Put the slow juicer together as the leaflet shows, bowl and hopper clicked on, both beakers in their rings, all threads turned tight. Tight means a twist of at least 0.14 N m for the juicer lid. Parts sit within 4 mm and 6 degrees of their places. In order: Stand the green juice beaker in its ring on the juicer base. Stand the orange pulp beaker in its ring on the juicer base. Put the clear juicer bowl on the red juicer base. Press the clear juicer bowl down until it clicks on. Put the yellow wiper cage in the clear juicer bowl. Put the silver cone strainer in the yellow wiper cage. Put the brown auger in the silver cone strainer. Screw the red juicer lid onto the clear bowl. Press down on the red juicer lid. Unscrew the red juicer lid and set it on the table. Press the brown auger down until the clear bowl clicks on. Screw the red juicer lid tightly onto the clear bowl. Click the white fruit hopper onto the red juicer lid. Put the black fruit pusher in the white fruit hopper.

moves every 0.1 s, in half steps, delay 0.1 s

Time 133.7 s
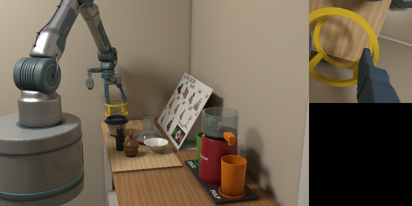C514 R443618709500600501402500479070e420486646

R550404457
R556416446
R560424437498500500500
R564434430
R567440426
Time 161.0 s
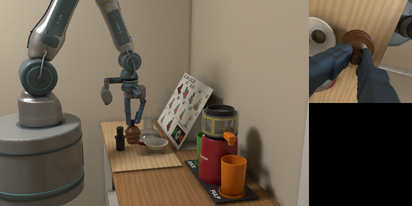C514 R477611610500600501402500479015e436464593

R554408466
R561414462
R566420459
R569424455
R571428453
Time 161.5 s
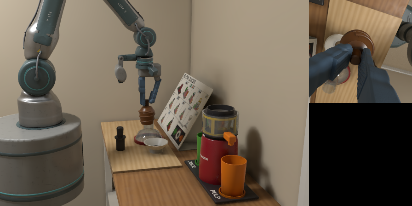C514 R492588600499600501402500479015e425459584

R573432454
R575436452
R578440451
R580442449498502498500
R580446449
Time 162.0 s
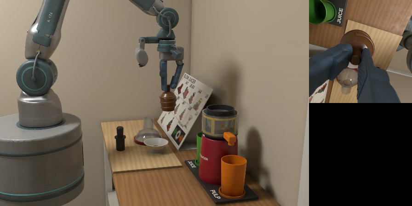C514 R513572587499600501402500479015e429460580

R580450449
R582454447
R584458446
R586464446
R588470446
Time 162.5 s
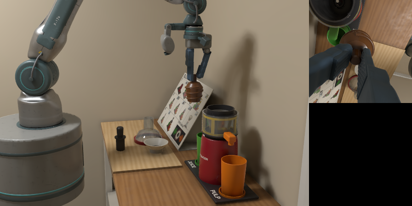C514 R535560573500600501402500480015e443466575

R584484447
R575498452
R551516467
R526524483
R505516495
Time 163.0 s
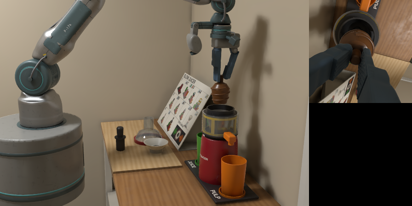C514 R555560562500600501402500480015e460477570

hold
R496496501
hold
R498498502
R496502501500500502500
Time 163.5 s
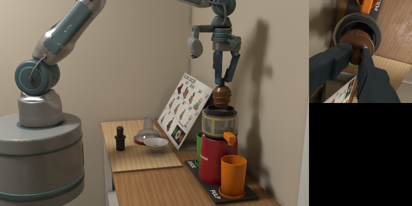C514 R555562561500600500402500480015e462478570

R493510503
R495530503
R496548501
R496552499
R496546499
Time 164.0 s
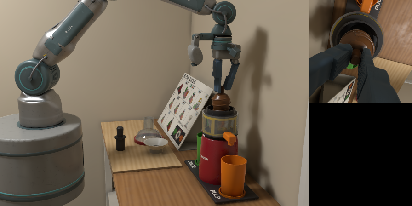C514 R555570561499600500402499480015e463480570

R496536501
R496530501
R498524502
R496520501
R496514501
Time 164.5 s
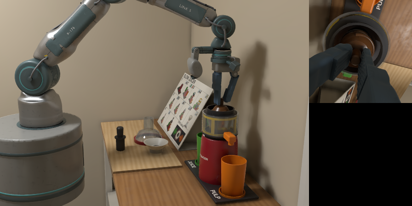C514 R555580561499600500402499480015e466482569

R496510501
hold
hold
R498500502500500500540
R498500502500500500540
R498500502500500500540
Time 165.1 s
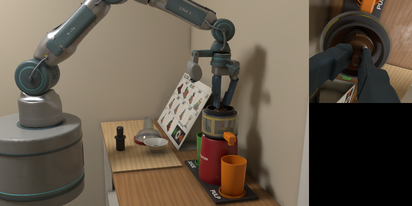C514 R555582561499600500402499480015e466483569

R498498502500500500540
R496496499500500500528
hold
hold
R496490501
